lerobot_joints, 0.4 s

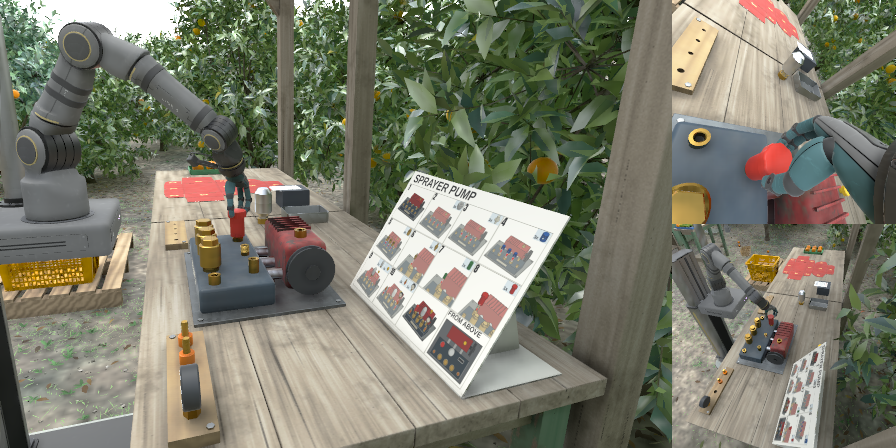R joints 42 26 21 106 29 45 -95, 467 -86 137, -7 -9 -99, 62 78 -11, 38, tips 12 13 104, 20 64 105, 5 63 105. Torso joints 587. Base. Camera 310 -1189 412, 35 90 -27, 94 -35 3
{"j1.pos": 42.0, "j2.pos": 26.2, "j3.pos": 21.4, "j4.pos": 106.0, "j5.pos": 29.3, "j6.pos": 44.8, "j7.pos": -95.2, "grip.pos": 47, "thumb_x.pos": 12.0, "thumb_y.pos": 12.9, "thumb_z.pos": 104.4, "index_x.pos": 19.9, "index_y.pos": 63.5, "index_z.pos": 105.0, "middle_x.pos": 4.5, "middle_y.pos": 63.3, "middle_z.pos": 105.1, "t1.pos": 587.4, "forward.pos": 0.0, "left.pos": 0.0, "turn_left.pos": 0.0}

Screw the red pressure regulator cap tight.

{"j1.pos": 19.8, "j2.pos": 13.6, "j3.pos": 3.3, "j4.pos": 122.6, "j5.pos": 23.9, "j6.pos": 14.9, "j7.pos": -35.2, "grip.pos": 28, "thumb_x.pos": 15.6, "thumb_y.pos": 41.0, "thumb_z.pos": 96.5, "index_x.pos": 19.1, "index_y.pos": 49.3, "index_z.pos": 102.1, "middle_x.pos": 4.4, "middle_y.pos": 50.1, "middle_z.pos": 101.2, "t1.pos": 587.4, "forward.pos": 0.1, "left.pos": 0.1, "turn_left.pos": 0.0}
